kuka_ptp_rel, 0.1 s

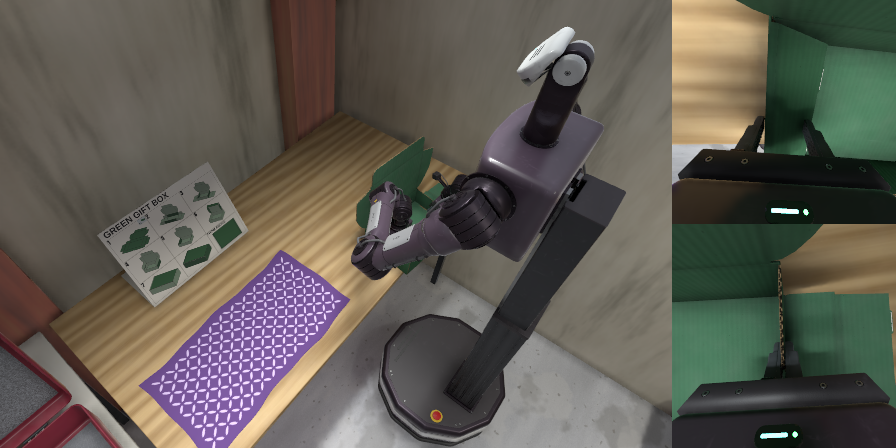R joints -33 7 3 104 -6 -46 12, 339 -265 798, 41 -3 -91, -6 -100 0, 4. L joints 36 15 -75 82 -76 -50 138, 337 6 836, 1 0 -100, -9 -100 0, 55. Torso joints 887. Base. Camera -84 854 2073, 40 -50 -77, -77 -64 1

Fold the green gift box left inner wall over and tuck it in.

R: GRIP(4.5)
L: PTP_REL {A1 -0.06, A2 0.15, A3 -0.05, A4 -0.04, A5 0.30, A6 0.05, A7 -0.30}
L: GRIP(55.3)
